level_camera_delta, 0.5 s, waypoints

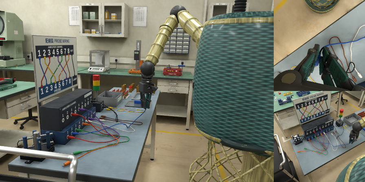R 63 386 1289, -2 100 4, -88 0 -47, 11. Base. Camera 492, 1 22 97, 100 -3 0

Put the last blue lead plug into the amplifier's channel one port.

R407450345500445501489 B500500500
